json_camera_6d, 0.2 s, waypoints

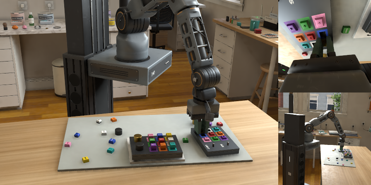R 214 125 1138, -1 92 38, -98 7 -18, 14. Base. Camera 1392, 1 -92 -38
{"arm": {"position": [0.214, 0.125, 1.138], "rotation": [0.196, 0.375, -0.906, -0.981, 0.068, -0.183], "gripper": 0.014}, "base": [0.000, 0.000, 0.000]}

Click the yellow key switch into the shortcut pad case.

{"arm": {"position": [0.214, 0.128, 1.139], "rotation": [0.196, 0.376, -0.906, -0.981, 0.069, -0.184], "gripper": 0.000}, "base": [0.000, 0.000, -0.001]}
